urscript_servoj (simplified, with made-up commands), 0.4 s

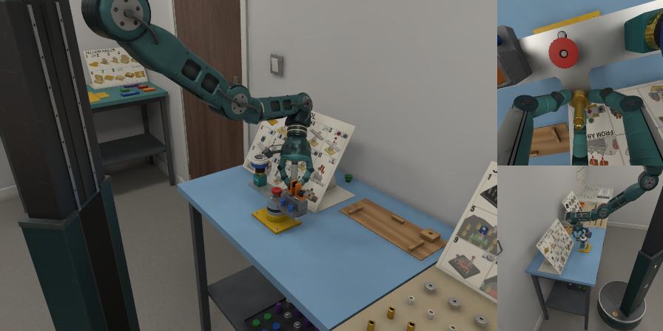R joints -46 43 40 -28 -113 -45, 436 297 955, 1 0 -100, 5 100 0, 25, tips 0 -22 152, 20 11 152, -15 9 150. Torso joints 844. Base. Camera 436 -755 1529, -12 89 -44, 99 13 -2
servoj([-0.7995, 0.7487, 0.7031, -0.4838, -1.9703, -0.7861])
rq_move(212)
set_thumb([0.000, -0.022, 0.152])
set_index([0.020, 0.011, 0.152])
set_middle([-0.015, 0.009, 0.150])
set_torso([0.844])
set_base([0.000, 0.000, 0.0000])

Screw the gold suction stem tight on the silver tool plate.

servoj([-0.8042, 0.7301, 0.7744, -0.5163, -1.9690, -0.8649])
rq_move(211)
set_index([0.020, 0.012, 0.152])
set_base([0.000, 0.000, 0.0001])
